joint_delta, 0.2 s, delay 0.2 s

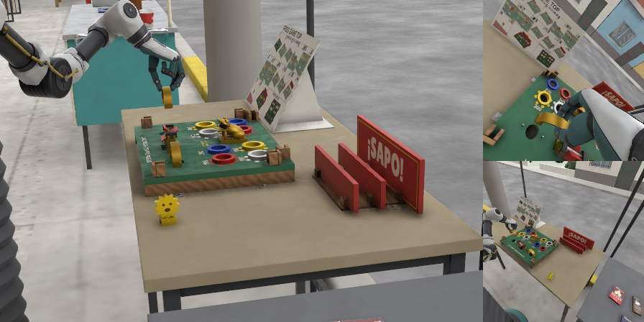R joints 44 -2 66 -33 -89 54, 616 -301 184, -1 0 -100, 53 -85 0, 17, tips 16 28 125, 23 60 126, 6 60 124, -10 43 56, -22 42 51. Torso joints 424. Base. Camera -1116 -1209 600, 88 36 -31, 36 -93 -4

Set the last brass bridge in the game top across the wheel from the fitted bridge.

R482485407481590569485t503521494i498486495m500493497r500500500l500500500 B500500500
